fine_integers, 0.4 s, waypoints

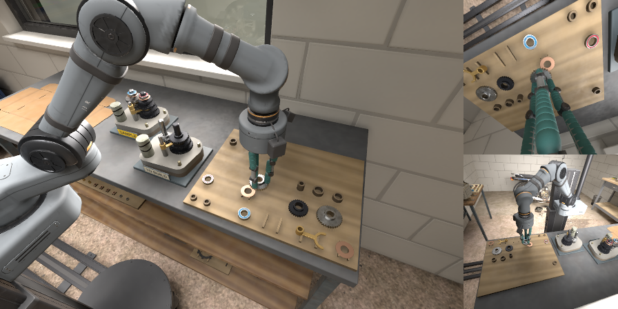R 399 -459 82, 0 0 -100, -32 95 0, 28. Base. Camera 27 -577 557, 63 33 -70, 43 -90 -4
39886,-45911,8165,-5065,30980,-28,2752,0,0,0

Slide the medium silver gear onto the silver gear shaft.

42049,-30691,14752,-8441,30283,85,1808,-2,-12,0
